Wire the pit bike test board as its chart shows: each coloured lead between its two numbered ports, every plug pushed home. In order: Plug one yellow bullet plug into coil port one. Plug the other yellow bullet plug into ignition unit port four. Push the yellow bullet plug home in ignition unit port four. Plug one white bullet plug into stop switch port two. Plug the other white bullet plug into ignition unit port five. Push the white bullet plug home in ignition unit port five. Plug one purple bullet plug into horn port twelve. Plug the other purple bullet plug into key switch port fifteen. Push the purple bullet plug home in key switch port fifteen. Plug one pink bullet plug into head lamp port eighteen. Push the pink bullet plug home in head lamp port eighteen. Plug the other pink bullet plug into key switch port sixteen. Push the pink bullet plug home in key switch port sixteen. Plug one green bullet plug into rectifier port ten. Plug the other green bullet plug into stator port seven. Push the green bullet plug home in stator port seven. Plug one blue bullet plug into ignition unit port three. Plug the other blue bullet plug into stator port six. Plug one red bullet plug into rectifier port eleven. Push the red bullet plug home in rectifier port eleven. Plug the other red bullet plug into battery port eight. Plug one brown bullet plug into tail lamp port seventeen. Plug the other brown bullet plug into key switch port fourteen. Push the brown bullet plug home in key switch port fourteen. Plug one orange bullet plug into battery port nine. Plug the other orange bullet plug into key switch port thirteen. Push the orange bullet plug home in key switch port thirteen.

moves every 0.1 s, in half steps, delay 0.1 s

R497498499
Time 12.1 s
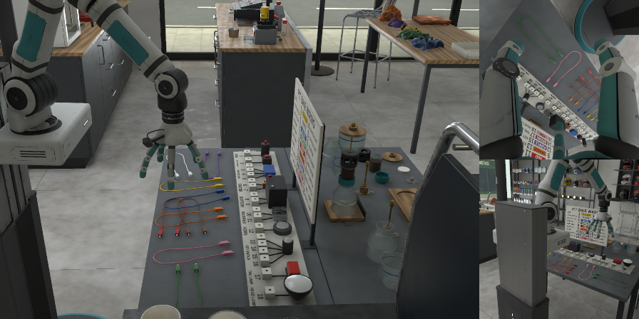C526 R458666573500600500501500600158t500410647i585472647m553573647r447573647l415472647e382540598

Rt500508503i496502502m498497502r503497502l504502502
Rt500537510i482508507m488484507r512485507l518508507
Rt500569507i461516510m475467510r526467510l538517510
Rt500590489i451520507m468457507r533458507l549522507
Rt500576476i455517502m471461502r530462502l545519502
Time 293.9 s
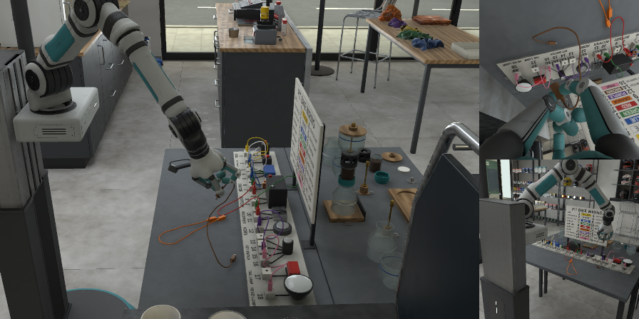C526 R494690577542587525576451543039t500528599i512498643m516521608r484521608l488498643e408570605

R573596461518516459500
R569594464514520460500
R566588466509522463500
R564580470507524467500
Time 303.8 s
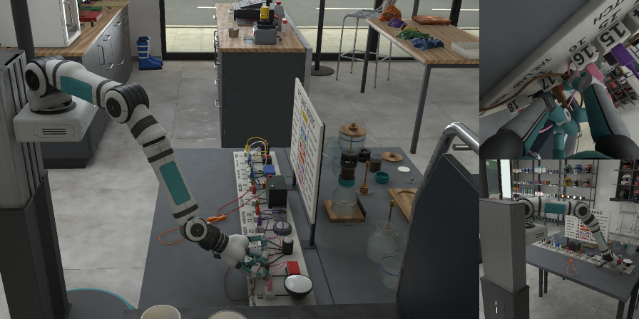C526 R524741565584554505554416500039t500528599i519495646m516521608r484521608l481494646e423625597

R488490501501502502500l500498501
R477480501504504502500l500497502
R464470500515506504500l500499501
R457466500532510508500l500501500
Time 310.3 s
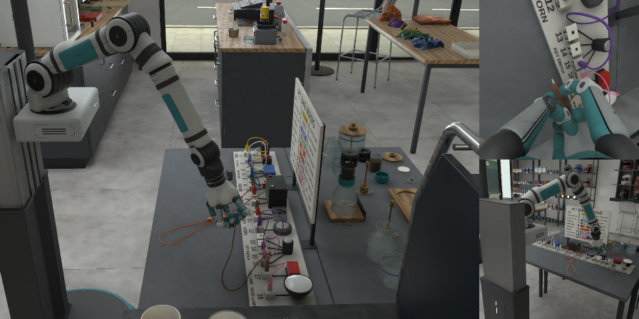C526 R500720593536593493534480408038t500528600i511498642m516521608r484521608l488497643e423580618

R511492531457462483500
R520510527457462483500
R532520520457464483500
R539520512456466481500
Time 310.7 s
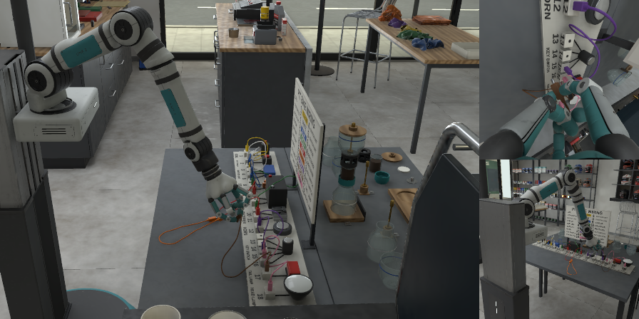C526 R505720599554581476555444437039t500528599i511498642m516521608r484521608l488497643e426579627

R544518509457468478500
R543520507457472478500
R542518506462476479500
R537516502472482483500
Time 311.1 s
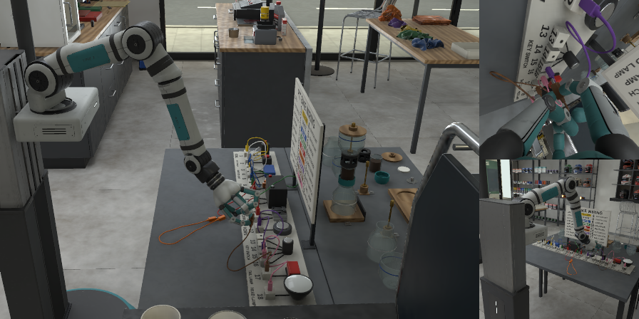C526 R515724601571562467555421471038t500528600i511498642m516521608r484521608l488497643e432591630

R530512502484490487500
R520508501493496493500
R510502501
R502500499499500498500
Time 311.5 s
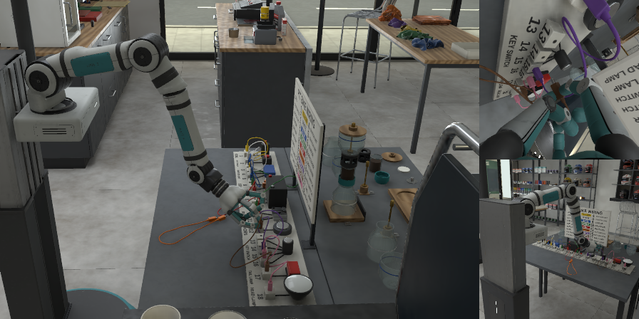C526 R521726601576555466551416480039t500528599i511498642m516521608r484521608l488497643e434597631

hold
hold
hold
hold
hold
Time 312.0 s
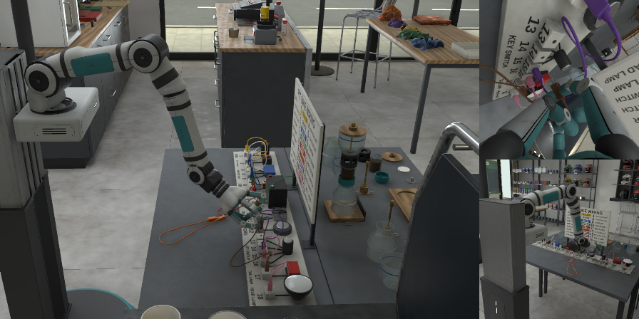C526 R521726601577554466550416480039t500528600i511498642m516521608r484521608l488497643e434598631

R498498497
hold
hold
hold
